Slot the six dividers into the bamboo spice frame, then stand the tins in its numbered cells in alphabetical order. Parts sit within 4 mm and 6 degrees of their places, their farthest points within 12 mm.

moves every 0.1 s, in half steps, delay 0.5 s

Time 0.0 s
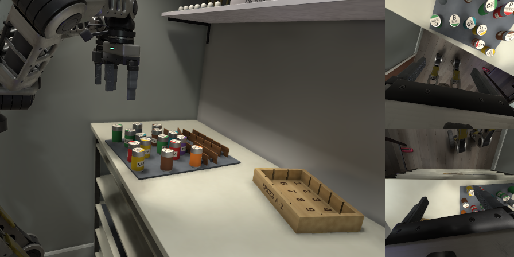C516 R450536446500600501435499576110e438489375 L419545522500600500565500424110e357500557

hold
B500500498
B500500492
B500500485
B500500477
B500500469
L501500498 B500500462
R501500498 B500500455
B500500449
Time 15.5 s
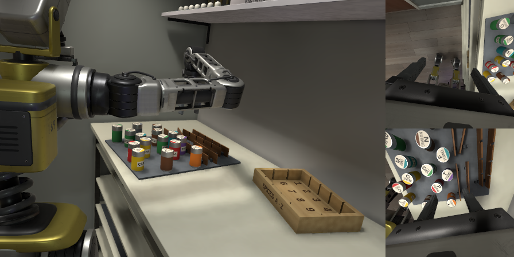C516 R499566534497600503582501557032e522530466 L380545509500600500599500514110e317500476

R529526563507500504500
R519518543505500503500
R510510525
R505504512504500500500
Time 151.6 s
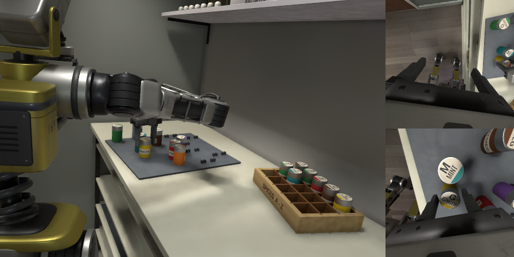C516 R459595518500600500576500565042e516548474 L380545509500600500599500514110e317501476

R507412499500502500500
R535408488500510500500
R579434468498522499500
R612462455500532500500
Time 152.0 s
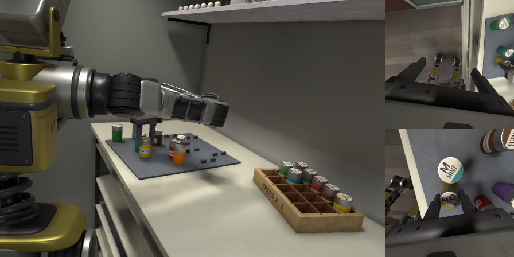C516 R459593518500600500576500565042e515547474 L380545509500600500599500514110e317501476

R623478450500536500500
R622486449498534499500
R622490449498534499500
R623496447500536500500
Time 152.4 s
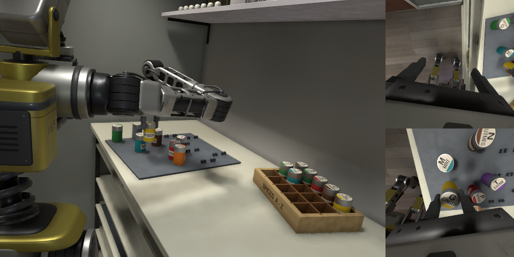C516 R467575515500600500581500559042e520541469 L380545509500600500599500514110e317501476

R623498447500536500500e504458388
R621498446500534500500e495470402
R621498446500534500500
R622500444499536497500
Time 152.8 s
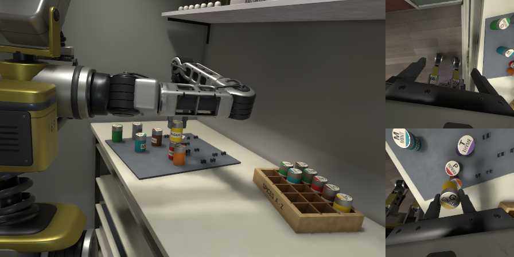C516 R491572505500600500592500538042e529534449 L380545509500600500599500514110e317501476

R622500444499536497500
R621500442501534498500
R619500441500534500500
R619500441498534499500e494498481
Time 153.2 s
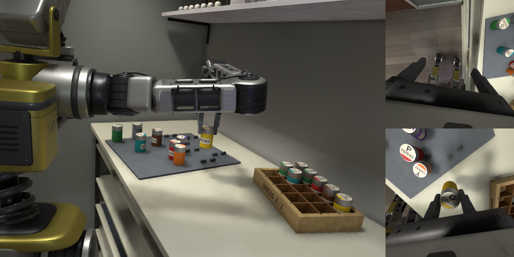C516 R521572492499600500600501509042e529523420 L380545509500600500599500514110e317501476

R618500443499534497500e500506496
R618500443501534498500
R614498441500534500500
R603498446498532499500
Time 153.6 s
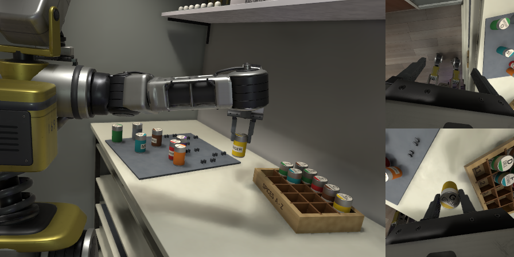C516 R548572479499600500598501482042e526519410 L380545509500600500599500514110e317501476

R586500458499526497500
R563500471499518497500
R540500482498512499500
R520500492
